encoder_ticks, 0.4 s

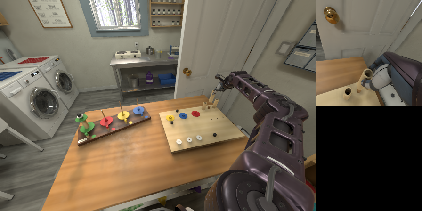R joints 86 85 -86 53 84 -49 40, 435 -692 165, 32 15 -94, 44 -90 0, 11, tips 13 22 104, 13 53 105, 6 37 53, -8 35 48, -18 35 43. Torso joints 638. Base. Head -32 39. Camera 122 -50 550, 65 -41 -64, -53 -85 0
3031,3020,1073,2646,3001,1490,2505,11,13,22,104,13,53,105,6,37,53,-8,35,48,-18,35,43,638,0,0,2048,1682,2496

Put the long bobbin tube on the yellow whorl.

3097,3033,1137,2841,2861,1341,2655,0,14,38,100,15,39,100,6,37,53,-8,35,47,-18,35,43,638,0,0,2048,1683,2496
